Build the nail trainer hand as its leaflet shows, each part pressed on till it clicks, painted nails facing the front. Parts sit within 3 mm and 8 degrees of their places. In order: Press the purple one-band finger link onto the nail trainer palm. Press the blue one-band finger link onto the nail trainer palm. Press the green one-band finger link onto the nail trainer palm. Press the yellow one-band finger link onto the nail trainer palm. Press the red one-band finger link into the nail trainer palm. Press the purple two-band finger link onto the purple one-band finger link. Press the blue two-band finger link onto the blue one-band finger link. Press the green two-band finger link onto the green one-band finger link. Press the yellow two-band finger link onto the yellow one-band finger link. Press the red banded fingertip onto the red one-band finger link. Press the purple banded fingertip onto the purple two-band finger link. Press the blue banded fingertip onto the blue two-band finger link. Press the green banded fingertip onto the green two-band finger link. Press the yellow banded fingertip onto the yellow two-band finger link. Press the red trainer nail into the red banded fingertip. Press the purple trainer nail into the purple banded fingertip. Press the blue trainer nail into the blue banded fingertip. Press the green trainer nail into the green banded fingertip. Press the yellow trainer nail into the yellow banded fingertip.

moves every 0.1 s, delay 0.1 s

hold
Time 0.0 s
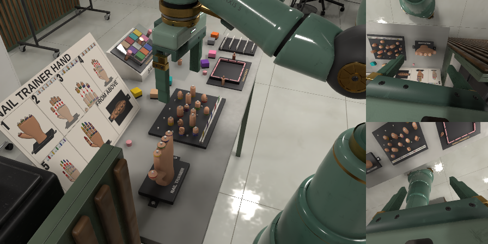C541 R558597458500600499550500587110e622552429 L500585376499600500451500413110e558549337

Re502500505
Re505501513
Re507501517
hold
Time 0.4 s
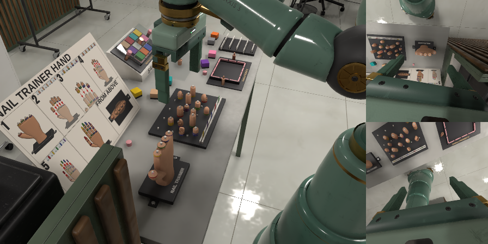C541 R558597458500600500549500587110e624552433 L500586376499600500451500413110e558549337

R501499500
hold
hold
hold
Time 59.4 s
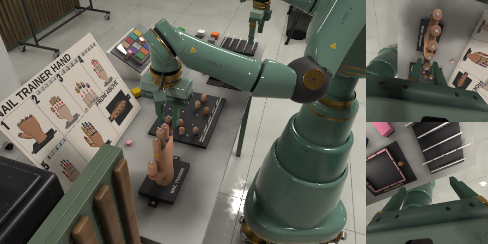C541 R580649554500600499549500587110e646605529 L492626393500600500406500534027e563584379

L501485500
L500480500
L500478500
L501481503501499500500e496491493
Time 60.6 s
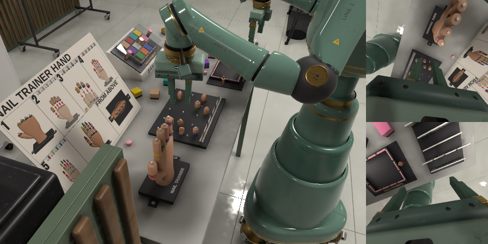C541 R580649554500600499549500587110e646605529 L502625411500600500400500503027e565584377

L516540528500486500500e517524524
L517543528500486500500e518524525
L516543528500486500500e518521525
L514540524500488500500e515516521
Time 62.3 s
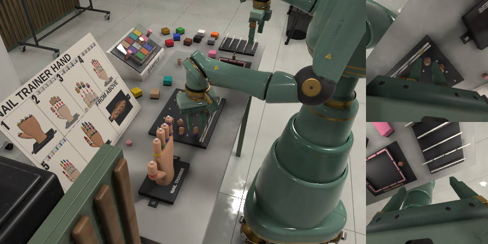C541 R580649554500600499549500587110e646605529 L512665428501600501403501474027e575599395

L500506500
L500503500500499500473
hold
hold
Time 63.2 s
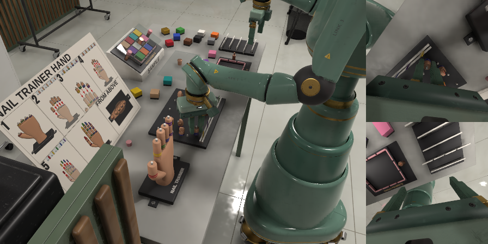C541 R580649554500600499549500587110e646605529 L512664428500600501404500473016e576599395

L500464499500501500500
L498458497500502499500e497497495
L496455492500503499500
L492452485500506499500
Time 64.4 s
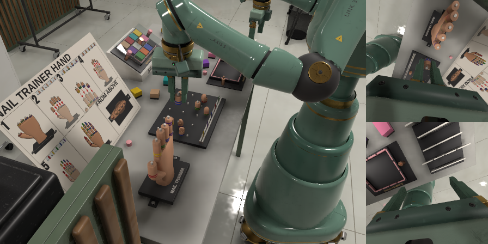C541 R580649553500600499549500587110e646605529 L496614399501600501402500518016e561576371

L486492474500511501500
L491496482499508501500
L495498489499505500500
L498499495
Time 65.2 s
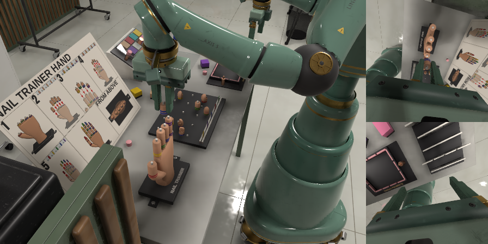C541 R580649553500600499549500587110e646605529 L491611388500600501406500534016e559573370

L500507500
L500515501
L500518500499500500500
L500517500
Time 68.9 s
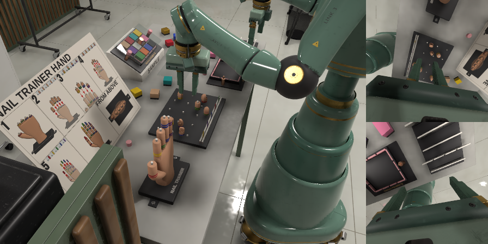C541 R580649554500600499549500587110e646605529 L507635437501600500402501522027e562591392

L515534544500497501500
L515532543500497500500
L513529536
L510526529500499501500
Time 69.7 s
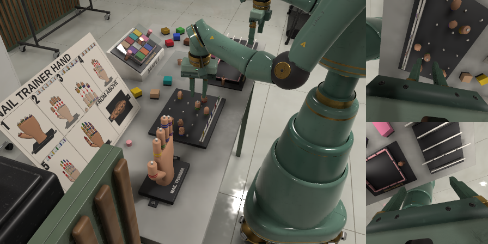C541 R580649554500600499549500587110e646605529 L515656461501600500401501517027e566598410

hold
hold
L500500500
L500501500
L500507500500500501500
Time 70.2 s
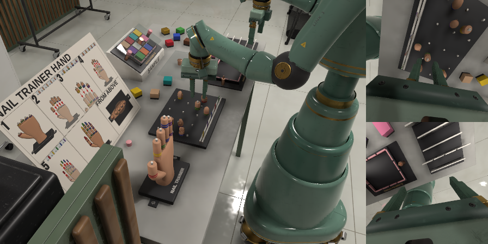C541 R580649554500600499549500587110e646605529 L515656460501600500401501516027e566598410

L499514499
L500518499
L500518500
L500516500
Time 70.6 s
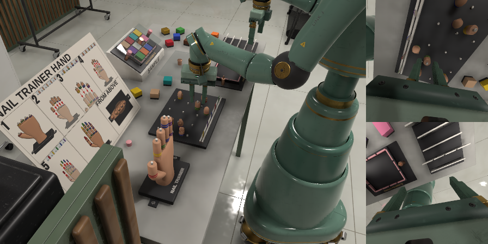C541 R580649554500600499549500587110e646605529 L514664460500600500401500516027e566598411

L500512499
L500506500
L500502500500500500472
hold
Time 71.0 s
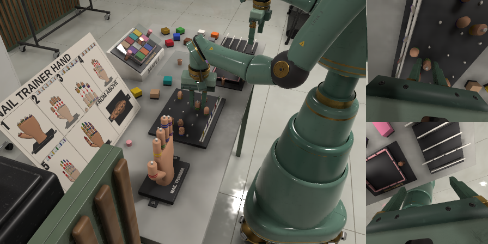C541 R580649554500600499549500587110e646605529 L514667460500600500401500516027e566598412

hold
hold
hold
L500495500
L500488500
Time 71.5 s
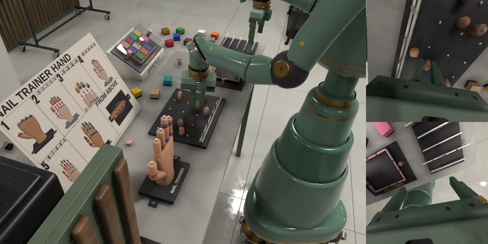C541 R580649554500600499549500587110e646605529 L514666460500600500401500516018e566598411

L500482500
L500478499
L499473496500501500500
L498469491
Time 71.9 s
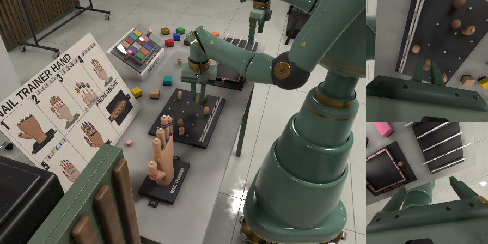C541 R580649554500600499549500587110e646605529 L514657460499600500401499517018e566598409

L495467483500501500500e499498488
L492466474500502499500
L488463463500502499500
L485462456500503499500
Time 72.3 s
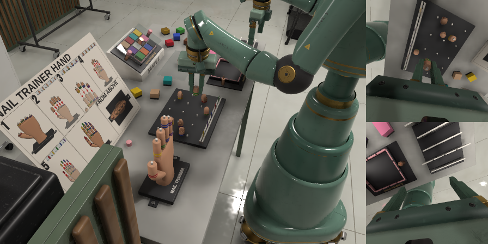C541 R580649554500600499549500587110e646605529 L511642449499600501402499519018e565596401

L484462452499503499500
L484462451499503499500e490480466
L484463451500503500500e491478467
L484465452500503500500e491475467
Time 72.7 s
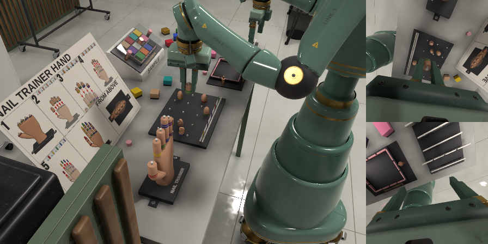C541 R580649554500600499549500587110e646605529 L503624426499600500403499524018e561588386

L484467452500503499500e492474469
L484471452500503499500e495476474
L484475452500503500500e497479478
L485480453499503500500e498478478
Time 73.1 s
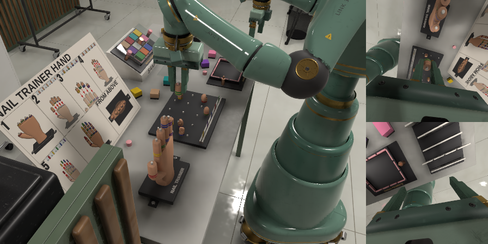C541 R580649554500600499549500587110e646605529 L496612405500600501404500529018e559577374

L485485453499503500500e499479480
L485490454500503500500
L487495461500502501500
L490498469499502501500
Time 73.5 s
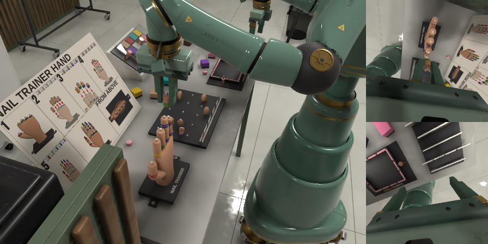C541 R580649553500600499549500587110e646605529 L491608389500600501405500532018e558571368

L493501479
L496501488
L499501495
hold
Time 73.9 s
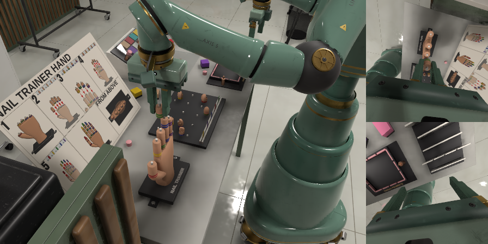C541 R580649554500600499549500587110e646605529 L489609382500600500406500533018e558571368

hold
hold
hold
L500507499
L499515498e501512510
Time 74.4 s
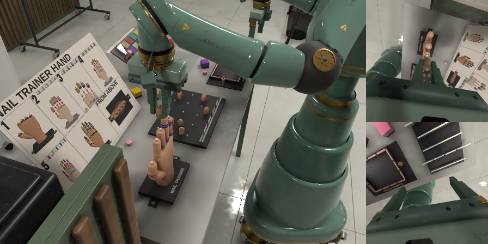C541 R580649554500600499549500587110e646605529 L489610382500600500406500533018e558571369

L499518498e501514511
L500517500500500500500
L501514500
L501510500
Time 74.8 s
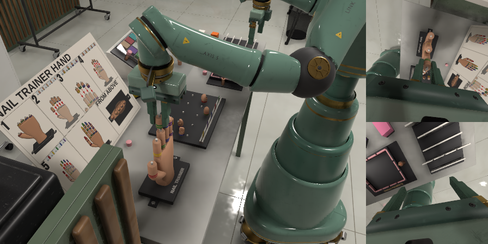C541 R580649554500600499549500587110e646605529 L489617382500600500406500533018e559576372

L500507500
L500506500
L501505500
L501505500
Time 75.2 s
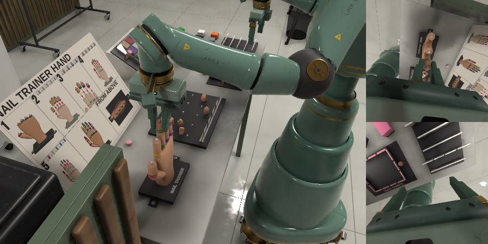C541 R580649554500600499549500587110e646605529 L489620382500600500406500533018e560577373

L500505500
hold
hold
L500503500
L500501500500500499515
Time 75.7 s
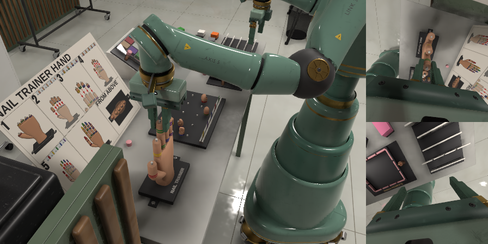C541 R580649554500600499549500587110e646605529 L489620382500600500406500533018e559577373

L500500500500500500511
hold
hold
L501498500
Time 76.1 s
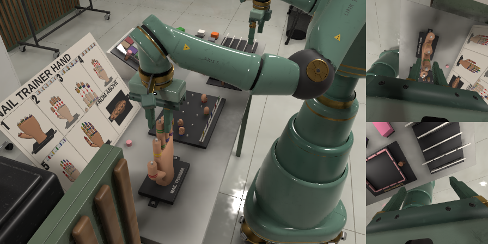C541 R580649554500600499549500587110e646605529 L488620382500600500406500533029e560577373

L501492500
L500484500
L500478500e496490494
L500476500e495488493
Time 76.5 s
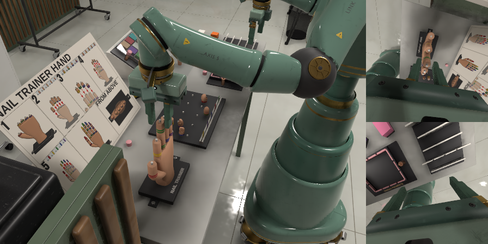C541 R580649553500600499549500587110e646605529 L488614382500600500406500533029e559575371

L501479503500502499500e495488493
L501484508500503499500
L501489515500505500500
L501493522501508500500
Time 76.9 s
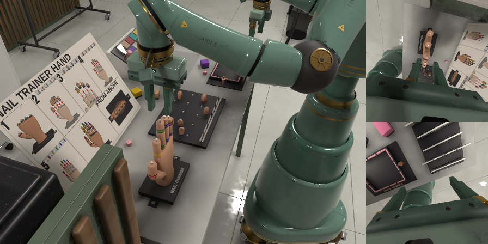C541 R580649553500600499549500587110e646605529 L489607385500600500407500538029e557570369

L502499531501511500500
L502506538500513500500e493509514
L502514541500513500500e494516521
L503521541501514500500e497520525
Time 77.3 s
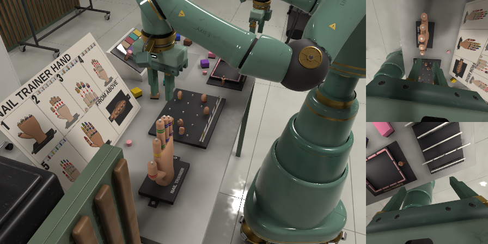C541 R580649554500600499549500587110e646605529 L489609400500600500415500553029e554573374

L503529541501514500500e500526531
L503537541500514500500
L503543541500514500500
L503547541500514501500
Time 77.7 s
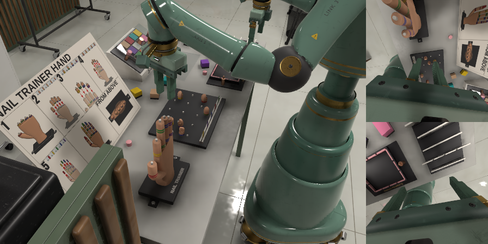C541 R580649554500600499549500587110e646605529 L490625418501600500429501570029e554585389

L503549541501514501500
L503548539501513501500
L502546533500511501500
L502542526500509501500
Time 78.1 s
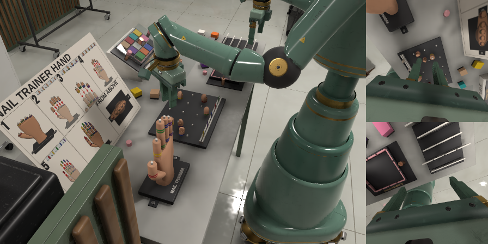C541 R580649554500600500549500587110e646605529 L491645435501600500444501583029e555591402

L502535517500506501500
L501527510500504501500
L500515504
hold
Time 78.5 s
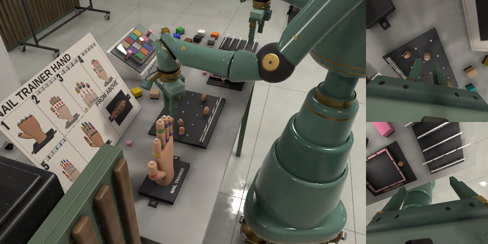C541 R580649554500600499549500587110e646605529 L492657441501600500450501586029e555591408

hold
hold
hold
hold
L501507499
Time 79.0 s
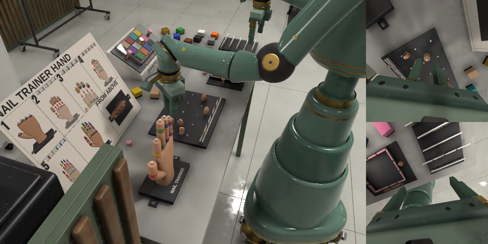C541 R580649554500600499549500587110e646605529 L492657440501600500449500586029e555591407

L501515499501500501500
L501519499
L500518499
L500515500
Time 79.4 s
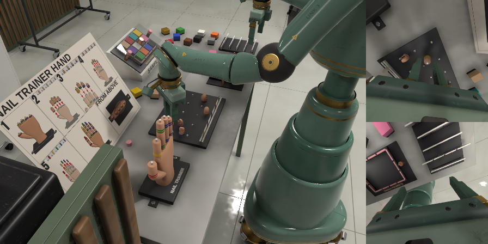C541 R580649554500600499549500587110e646605529 L492665440500600501449499586029e555592409

L500512500
L500507500
L500502500500500500471
hold
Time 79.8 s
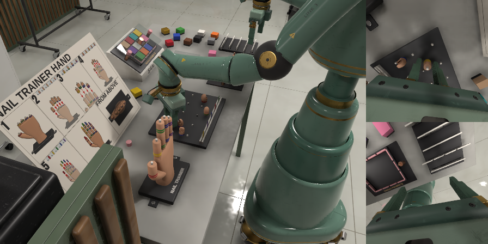C541 R580649554500600499549500587110e646605529 L492668440500600501449499586029e554592410

L500500500
hold
L500499500
L501493500
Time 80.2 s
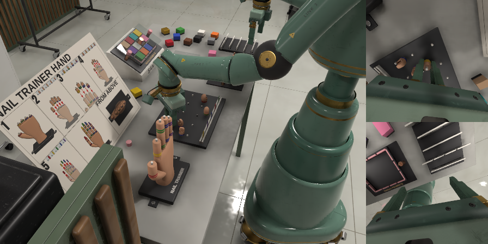C541 R580649554500600499549500587110e646605529 L492668440500600501449499586017e554591410

L501485500
L500477499
L500472499500499500500
L500467497e503500493
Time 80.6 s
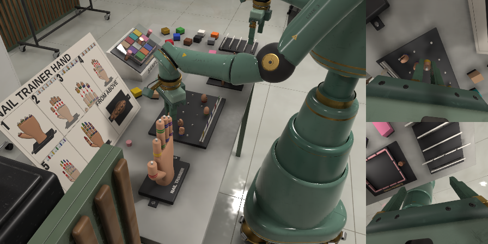C541 R580649554500600499549500587110e646605529 L492659440499600501449499586017e556592406

L500463493499498499500
L499459485499495499500
L498457478500493499500
L498457470500491499500
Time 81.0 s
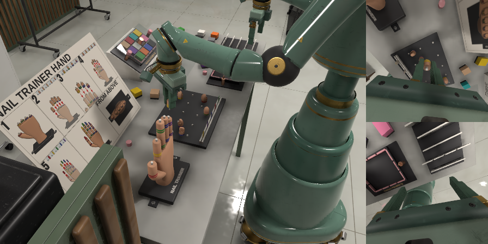C541 R580649554500600499549500587110e646605529 L491642434499600500444499583017e556591401

L498456463500489499500
L497456461500488499500
L497458461500488499500
L497461460500487499500e495481472
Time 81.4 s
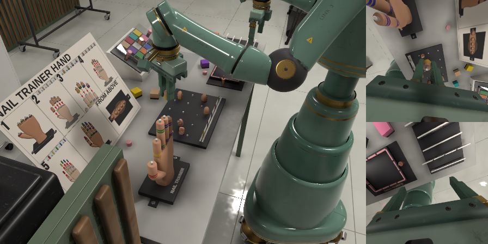C541 R580649554500600499549500587110e646605529 L490624418499600500430499572017e555585389

L497465460500487499500e495475466
L497470460500488499500e496469463
L497475461500488499500
L497481461500487500500
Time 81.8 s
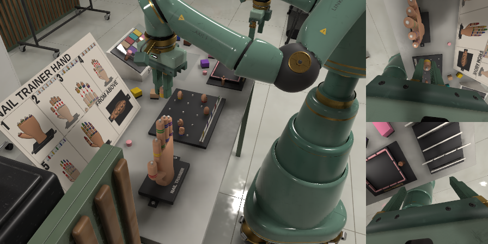C541 R580649553500600499549500587110e646605529 L489610399500600501417499556017e554574375

L497489461500488500500
L497495461500488500500e506494489
L497500462500488500500e505498493
L498503467499490500500e504500496
